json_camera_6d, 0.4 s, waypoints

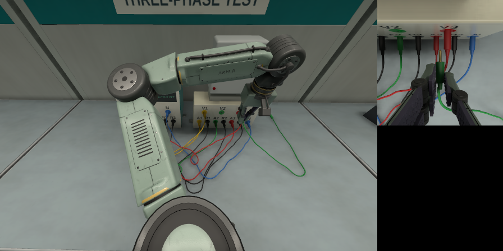R 220 -33 503, 1 52 85, 100 1 -2, 11. Base. Head 0 46. Camera 487, 0 -70 -72
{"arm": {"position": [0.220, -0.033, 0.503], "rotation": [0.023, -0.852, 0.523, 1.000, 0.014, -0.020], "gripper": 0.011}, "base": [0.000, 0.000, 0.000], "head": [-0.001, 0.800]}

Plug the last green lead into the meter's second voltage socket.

{"arm": {"position": [0.155, -0.033, 0.521], "rotation": [0.025, -0.848, 0.529, 1.000, 0.020, -0.015], "gripper": 0.000}, "base": [0.000, 0.000, 0.000], "head": [-0.002, 0.800]}
